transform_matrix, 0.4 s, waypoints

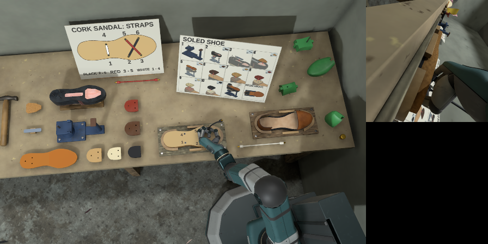R 139 -548 49, -42 -86 -28, 87 -47 17, 1, tips 17 34 106, 19 56 108, 6 45 63. Base. Camera 382 -213 1482, -10 -26 -96, -94 33 0
matrix: 0.278 0.866 -0.415 0.139 0.177 -0.471 -0.864 -0.548 -0.944 0.167 -0.285 0.049; gripper: 0.001; thumb: 0.017 0.034 0.106; index: 0.019 0.056 0.108; middle: 0.006 0.045 0.063
base: 0.000 0.000 0.000

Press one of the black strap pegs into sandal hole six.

matrix: 0.322 0.855 -0.406 0.139 0.158 -0.471 -0.868 -0.548 -0.934 0.215 -0.286 0.043; gripper: 0.000; thumb: 0.021 0.053 0.096; index: 0.023 0.039 0.096
base: 0.000 0.000 0.001
